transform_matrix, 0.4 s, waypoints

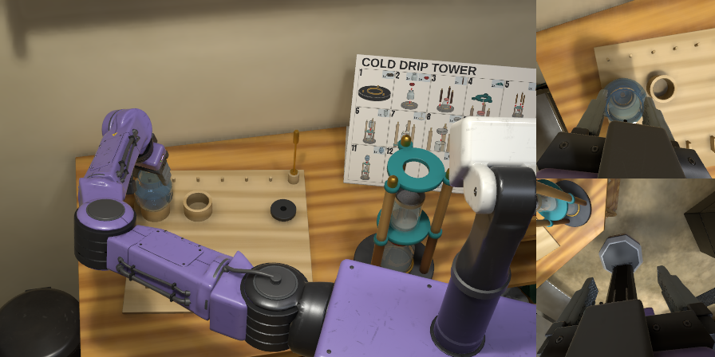R 342 -109 409, 0 0 -100, 0 -100 0, 94. L 506 633 129, 34 -1 -94, -4 -100 0, 55. Base. Camera -529 100 1377, 65 17 -74, 28 -96 2
right matrix: 1.000 -0.001 0.001 0.342 -0.001 -1.000 0.000 -0.109 0.001 0.000 -1.000 0.409; gripper: 0.094
left matrix: 0.940 -0.036 0.339 0.506 -0.033 -0.999 -0.014 0.633 0.339 0.002 -0.941 0.129; gripper: 0.055
base: 0.000 0.000 0.000

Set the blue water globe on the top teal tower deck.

left matrix: 0.940 -0.036 0.339 0.505 -0.034 -0.999 -0.014 0.624 0.340 0.002 -0.941 0.179; gripper: 0.045
